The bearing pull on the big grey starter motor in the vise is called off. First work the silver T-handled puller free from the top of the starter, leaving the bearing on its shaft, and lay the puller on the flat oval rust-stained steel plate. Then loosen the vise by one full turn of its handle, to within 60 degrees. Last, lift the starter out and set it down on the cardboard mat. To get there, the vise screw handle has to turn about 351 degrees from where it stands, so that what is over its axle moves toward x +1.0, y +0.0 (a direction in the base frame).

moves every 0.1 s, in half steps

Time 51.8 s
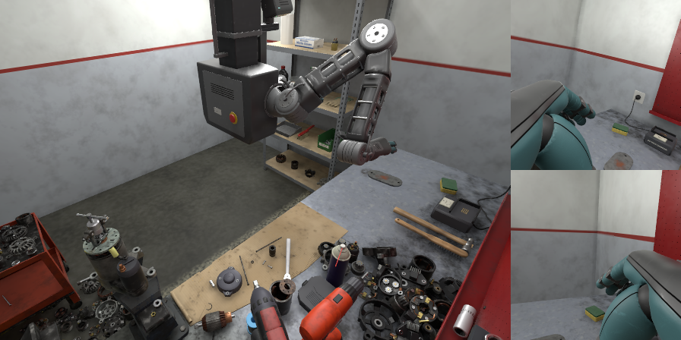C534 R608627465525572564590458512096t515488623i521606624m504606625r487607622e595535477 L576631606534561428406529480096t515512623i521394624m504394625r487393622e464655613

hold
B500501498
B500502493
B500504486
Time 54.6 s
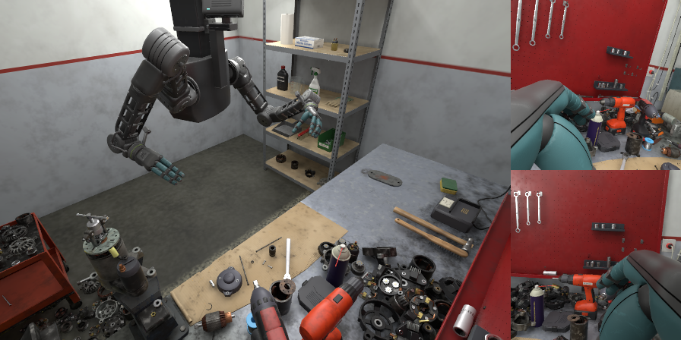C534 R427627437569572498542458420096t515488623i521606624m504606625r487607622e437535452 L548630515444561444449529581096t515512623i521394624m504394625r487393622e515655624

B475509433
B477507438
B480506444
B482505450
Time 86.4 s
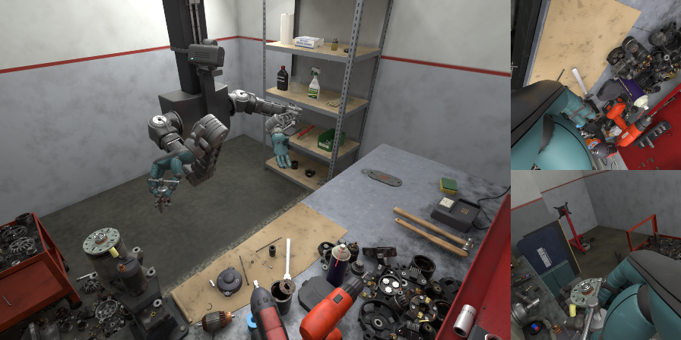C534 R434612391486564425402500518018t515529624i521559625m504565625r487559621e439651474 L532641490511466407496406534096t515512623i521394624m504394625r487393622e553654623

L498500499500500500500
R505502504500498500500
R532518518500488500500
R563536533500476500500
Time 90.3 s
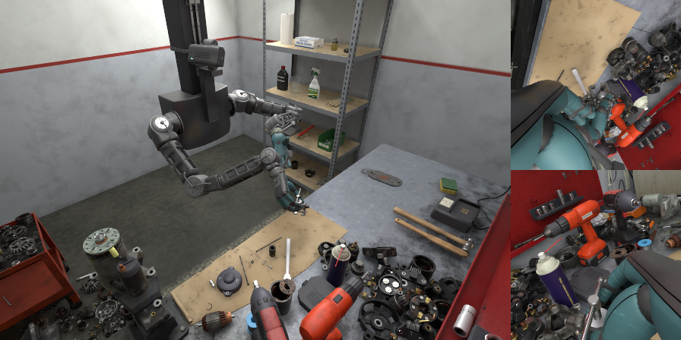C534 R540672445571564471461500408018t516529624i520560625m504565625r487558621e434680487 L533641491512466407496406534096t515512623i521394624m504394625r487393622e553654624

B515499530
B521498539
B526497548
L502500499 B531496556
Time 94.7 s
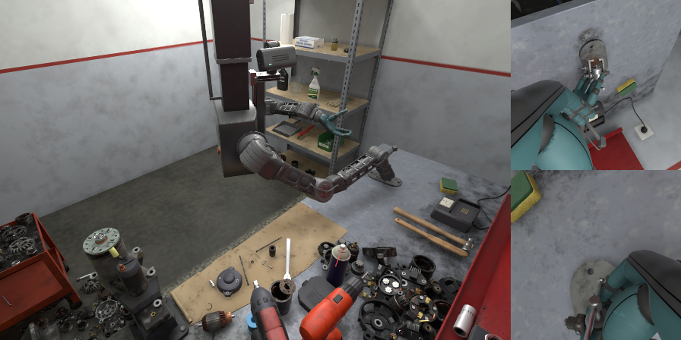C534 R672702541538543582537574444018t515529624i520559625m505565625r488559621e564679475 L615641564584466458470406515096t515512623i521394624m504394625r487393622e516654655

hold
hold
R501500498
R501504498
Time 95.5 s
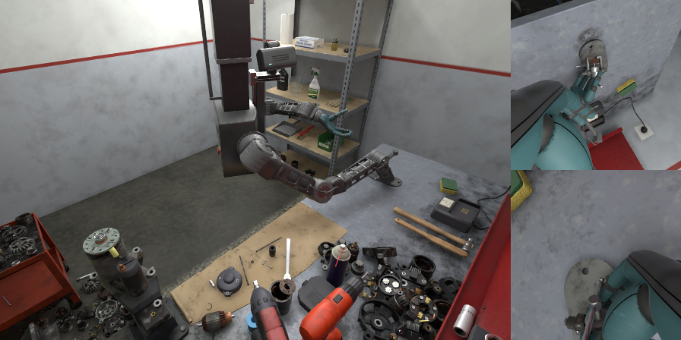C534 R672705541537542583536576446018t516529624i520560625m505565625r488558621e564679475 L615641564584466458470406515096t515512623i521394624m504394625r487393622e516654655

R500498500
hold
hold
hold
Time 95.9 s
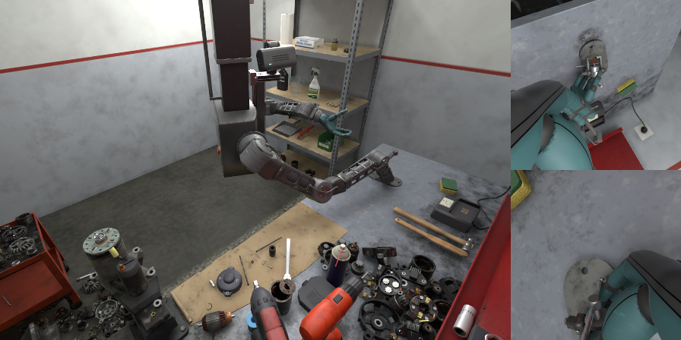C534 R672705541537542583536576445018t516529624i520560625m505565625r488558621e564679475 L615641564584466458470406515096t515512623i521394624m504394625r487393622e516654655

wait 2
Rt500518494i500492498m500490496
Rt500509498i500496499m500495498r500499500
R502496501498500499500t500499500i500501500m500501500r500501500
R500492500t500498500i500502500m500502500r500502500
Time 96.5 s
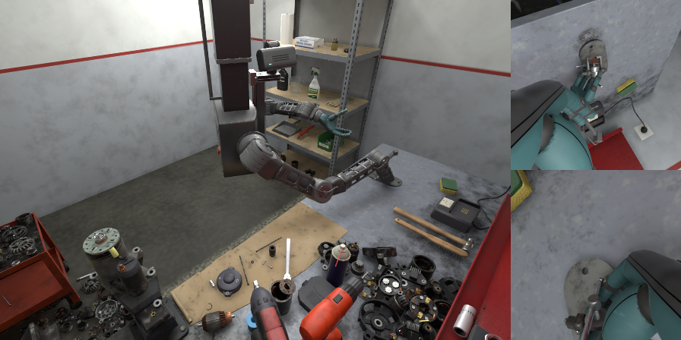C534 R672705541537542583536576445020t516529624i521561625m504566625r488559621e564679475 L615641564584466458470406515096t515512623i521394624m504394625r487393622e516654655

R498492499t500496500i500504500m500504500r500504500
R497494497t500491500i500512500m500509500r500514500
R496494493i500513499m500509499r500515500
R492490479t499495500i500512499m500507499r500512500e498506472
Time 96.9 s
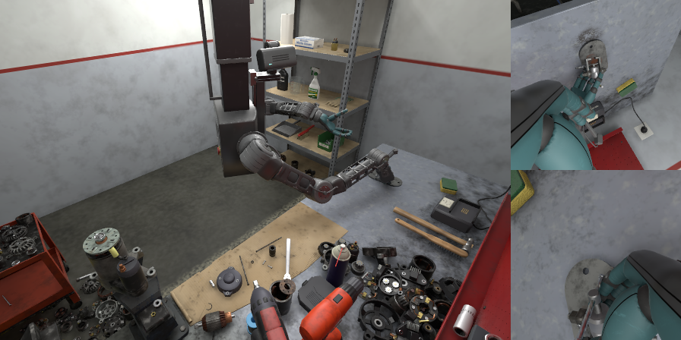C534 R672703541537542582536575445035t516523624i521570626m504574625r487569621e564680475 L615641564584466458470406515096t515512623i521394624m504394625r487393622e516654655

R487488465i500507499m500503499r500504500e497508451
R485486458e494510450
R485486458i501500500m500498500r500499500
R484484460m500496500e483518472
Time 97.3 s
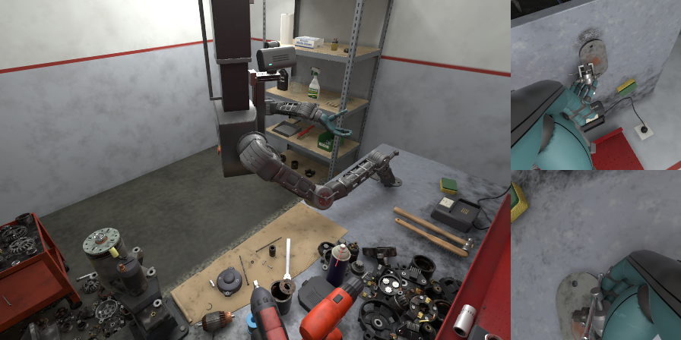C534 R669701532538543582536575445047t515519624i521580624m504582625r487576621e563682466 L615641564584466458470406515096t515512623i521394624m504394625r487393622e516654655

R479480458501498498500t500503500i500501501m499500500
R464470444496494493500t501513498i500494500m500497499
R452456430492492485500t502523495i500487499m500495499r500497500
R443448423489490482500t502524493i500484498m500493499r500496500
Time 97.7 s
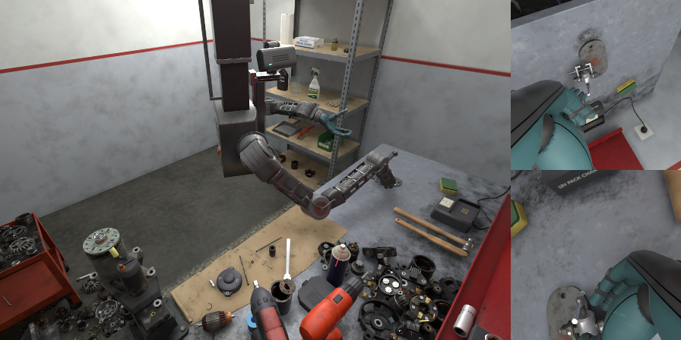C534 R662694521538543582542572444030t516532622i521573625m504579624r487575621e557687455 L615641564584466458470406515096t515512623i521394624m504394625r487393622e516654656

R439448424489490482500t499488502i500501501m500496501r500500501
R438448426490488483500r500501500
R440448427491488481500
R441446425491490481500e452494415
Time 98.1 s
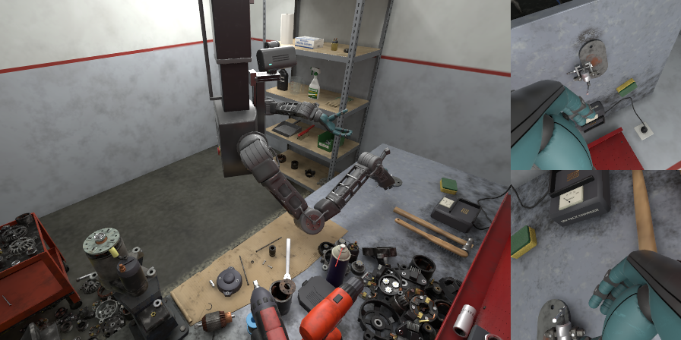C534 R649683505538544582555561442038t515522624i521574626m504575625r487574622e548689438 L615641564584466458470406515096t515512623i521394624m504394625r487393622e516654656

R440446427490490483500
R440446427490490483500
R440448427489488482500
R440446427489488480500
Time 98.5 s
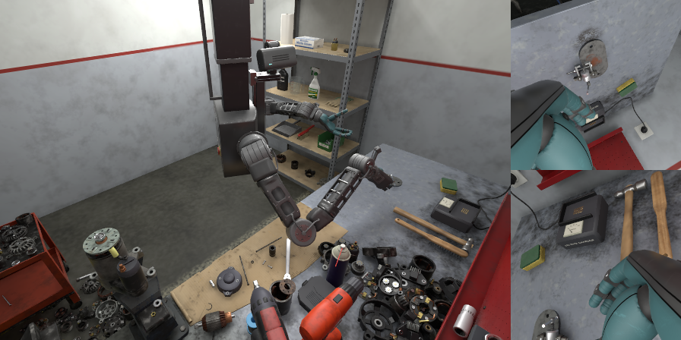C534 R638673491538544581565550442040t515520624i521574626m504575625r487575621e537686421 L615641564584466458470406515096t515512623i521394624m504394625r487393622e516654656

R441446425491490481500
R441446425490490483500
R440446427490490483500
R442446427489490482500
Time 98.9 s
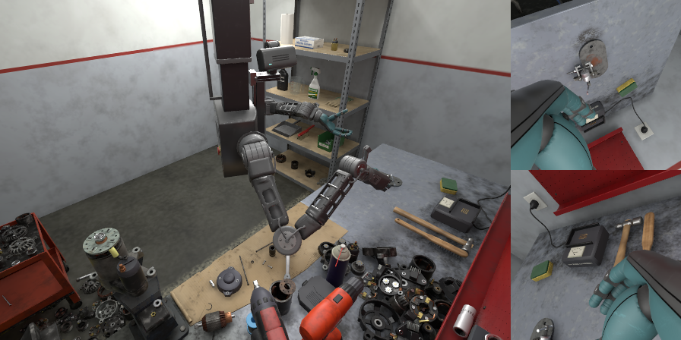C534 R624660473538546580576534445040t515520624i521574626m504575625r487575621e522682409 L615641564584466458470406515096t515512623i521394624m504394625r487393622e516654656

R442446427491490481500
R442446425491490481500
R445450430490490483500
R465468455493494490500
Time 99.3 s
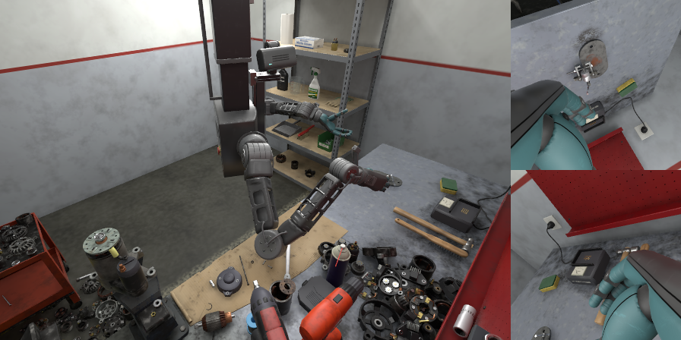C534 R613651460539546580583521448040t515520624i521574626m504575625r487575621e509684407 L615641564584466458470406515096t515512623i521394624m504394625r487393622e516654656

R487488482
hold
hold
hold
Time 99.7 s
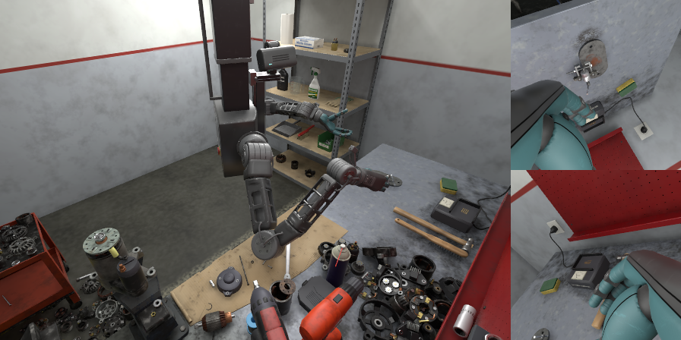C534 R610648456539547579584517449040t515520624i521574626m504575625r487575621e508685407 L615641564584466458470406515096t515512623i521394624m504394625r487393622e516654655

hold
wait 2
R499500502
hold
hold
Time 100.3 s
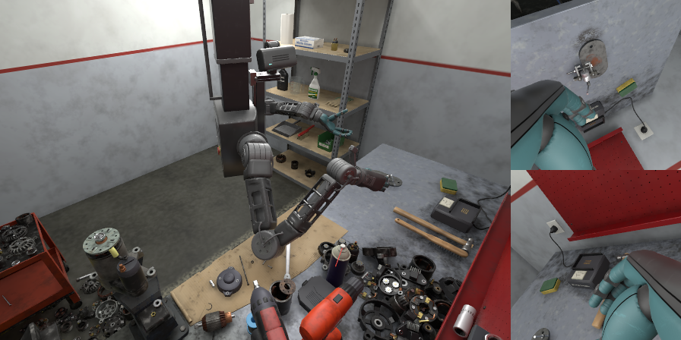C534 R610648456539547579584517449040t515520624i521574626m504575625r487575621e508685407 L615641564584466458470406515096t515512623i521394624m504394625r487393622e516654655

hold
B500500499
B500500495
B500500489
B499501483
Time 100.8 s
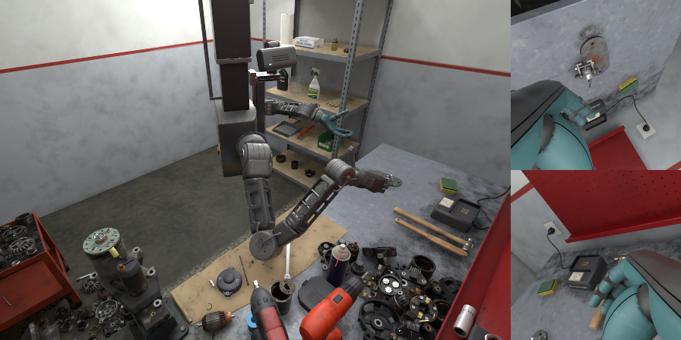C534 R609648453540547579583517447040t515520624i521574626m504575625r487575621e506685407 L616641561583466456470406516096t515512623i521394624m504394625r487393622e518654655

B499501477
B499502471
B499502466
B499502460
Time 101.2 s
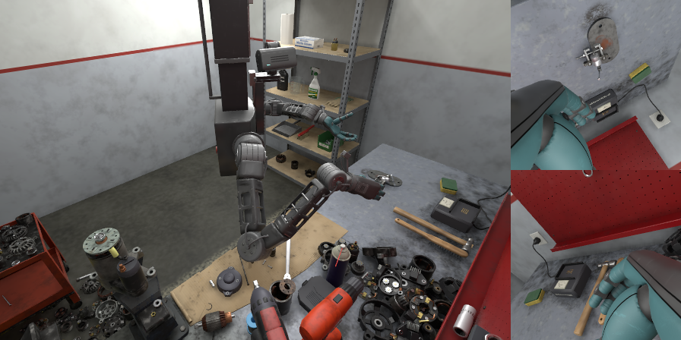C534 R601648443547547575578517440040t515520624i521574626m504575625r487575621e496685405 L618641550579466449471406518096t515512623i521394624m504394625r487393622e527654652

B498502455
B498502450
B498503445
B497503440
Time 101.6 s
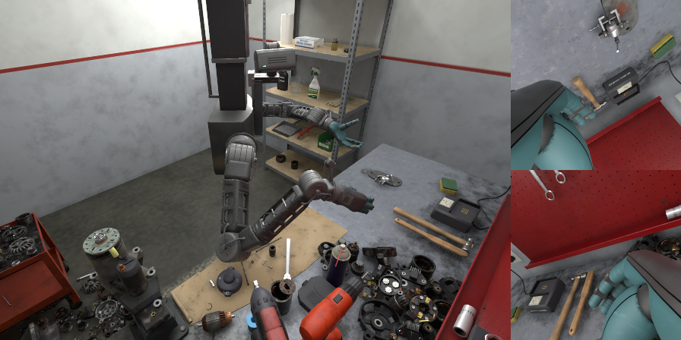C534 R589648428556547568570517430040t515520624i521574626m504575625r487575621e478685405 L619641532572466439474406522096t515512623i521394624m504394625r487393622e544654644

B496503436
B496504432
B496504428
B495504425
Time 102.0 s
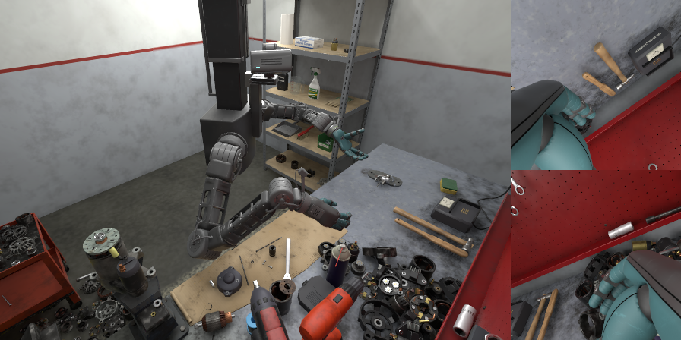C534 R566648410569546556555517418040t515520624i521574626m504575625r487575621e452685408 L615641506559466427479406527096t515512623i521394624m504394625r487393622e563654630

B495504422
B494504419
B493503416
B493503415
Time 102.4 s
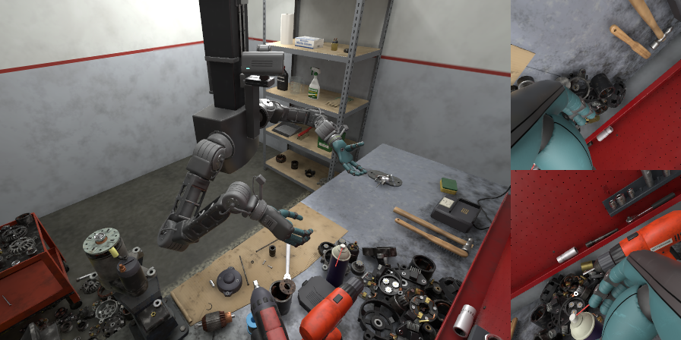C534 R533648394580546538534517408040t515520624i521574626m504575625r487575621e422685419 L604641476540466415485406531096t515512623i521394624m504394625r487393622e582654609

B493503413
B492502412
B492502411
B492502411
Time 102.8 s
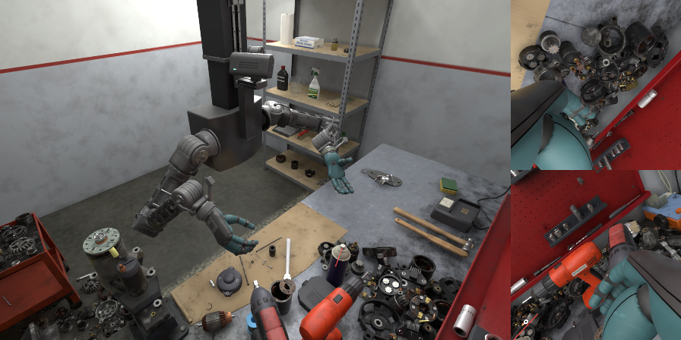C534 R494648385587547517510517402040t515520624i521574626m504575625r487575621e393685437 L583641446517466408494406534096t515512623i521394624m504394625r487393622e596654581

B492501410
B492500411
B492500412
B492499413
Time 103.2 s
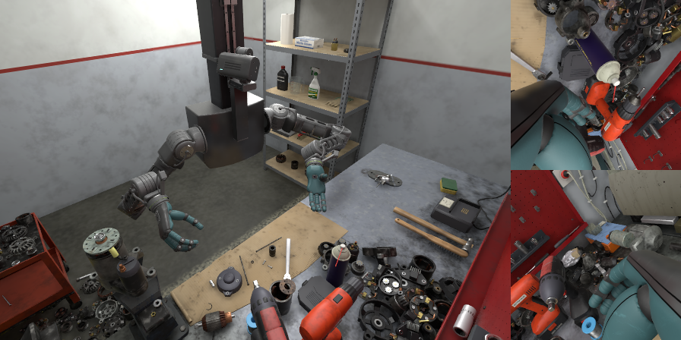C534 R448648387588547491481517403040t515520624i521574626m504575625r487575621e368685463 L551641420490466407504406534096t515512623i521394624m504394625r487393622e602654549

B492499414
B492499416
B493498419
B494497421
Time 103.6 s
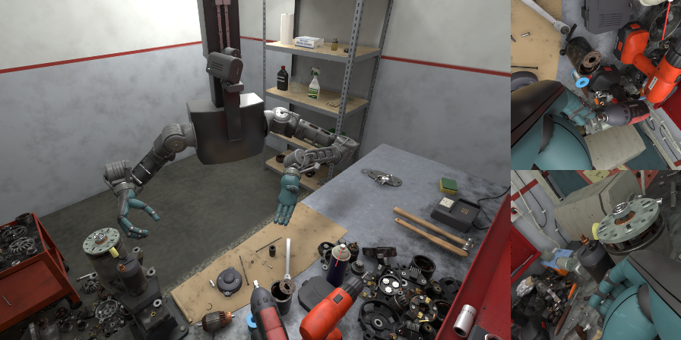C534 R410648399583547470458517411040t515520624i521574626m504575625r487575621e351685492 L518641406468466412512406532096t515512623i521394624m504394625r487393622e598654519

B495497424
B495498428
B495498432
B496497436
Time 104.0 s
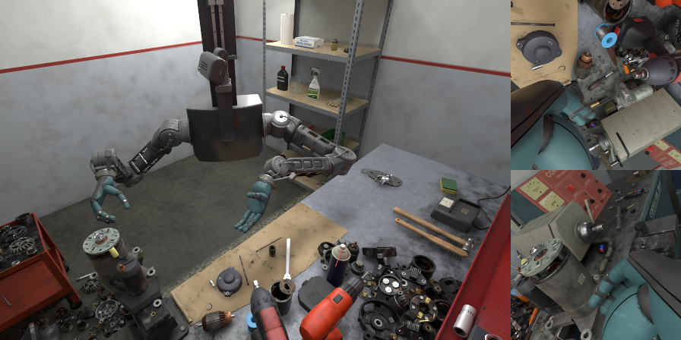C534 R381648415575546454441517421040t515520624i521574626m504575625r487575621e342685518 L488641400450466420518406529096t515512623i521394624m504394625r487393622e589654493

B497497440
B497498444
B497498449
B498498455
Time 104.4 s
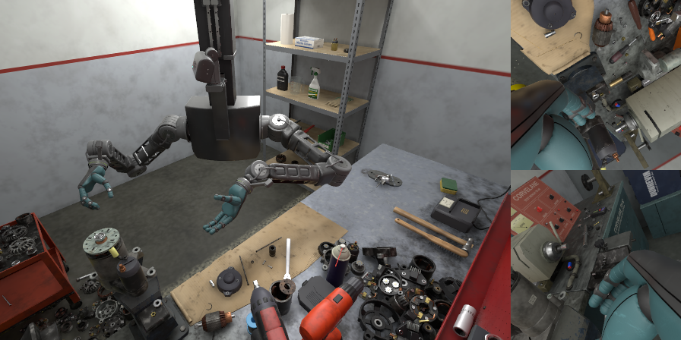C534 R361648431567547442429517432040t515520624i521574626m504575625r487575621e339685540 L464641399438466429522406526096t515512623i521394624m504394625r487393622e579654474

B498498460
B498499465
B499499471
B500499477
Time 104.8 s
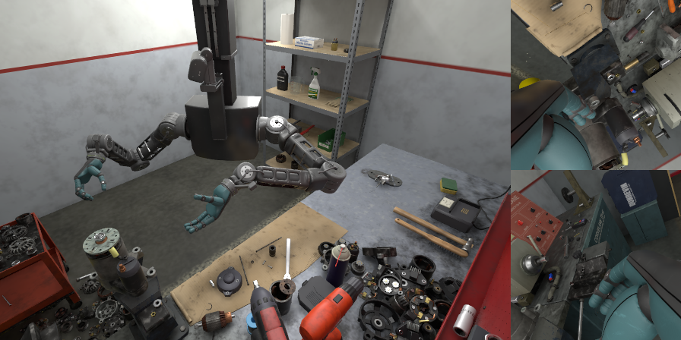C534 R350648442561547436423517439040t515520624i521574626m504575625r487575621e339685554 L450641400432466435525406523096t515512623i521394624m504394625r487393622e570654463

B500499482
B499500488
B499500494
hold
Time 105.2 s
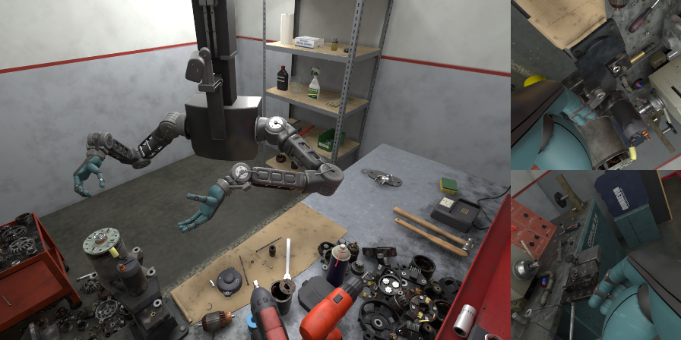C534 R347648445559547434421517441040t515520624i521574626m504575625r487575621e339685559 L445641401430466438525406523096t515512623i521394624m504394625r487393622e567654459

hold
hold
hold
Rt502500500i500502500
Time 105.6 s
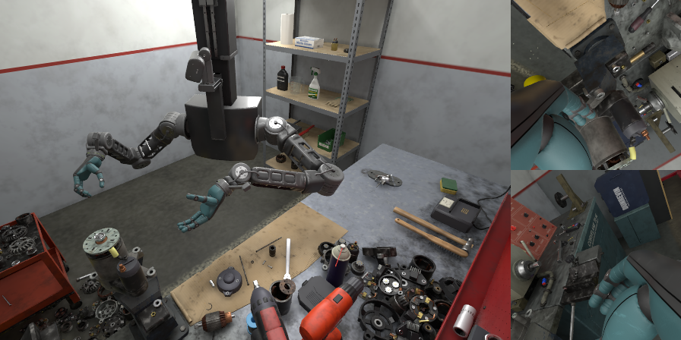C534 R347648445559547434421517441040t515520624i521574626m504575625r487575621e339685558 L445641400430466438526406523096t515512623i521394624m504394625r487393622e567654459

Rt520507500i501511500m500507502r500502501
Rt544530491i502535495m500531502r499515502
Rt550551475i504556481m500554494r498539497
Rt530563459i504552475m500563478r496553486
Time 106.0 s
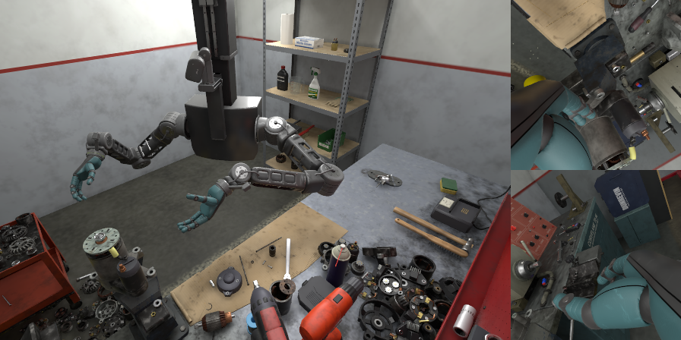C534 R347648445559547434421517441049t567556610i524621616m504618625r486603622e339685559 L445641400430466438526406523096t515512623i521394624m504394625r487393622e567654459

Rt495559457i503533477m501545476r496551476
Rt486536473i502513487
Rt492515487i500500499m500504497r500508493
Rt499498502i496484515m499487510r500496503
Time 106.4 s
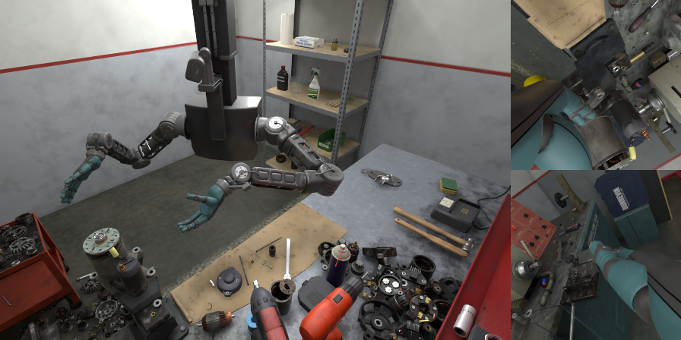C534 R347648445559547434421517441028t560602574i526640600m504649606r483640603e339685559 L445641400430466438526406523096t515512623i521394624m504394625r487393622e567654459

Rt496482512i490453528m499440520r501469517
Rt486468514i491425524m501405493r504422508
Rt473458505i496428510m502417462r507408469
Rt471461494i500456499m502456452r506437450
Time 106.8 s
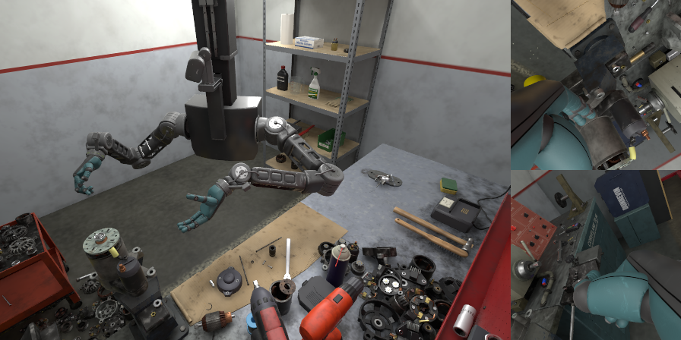C534 R347648445559547434421517441000t539566587i516561627m505549593r489547596e339685559 L445641400430466438526406523096t515512623i521394624m504394625r487393622e567654459

Rr503479460
Rt489486496i500495499
Rt495495498i500497499m500499497r500500494
Rt497497499i501496499r500500496
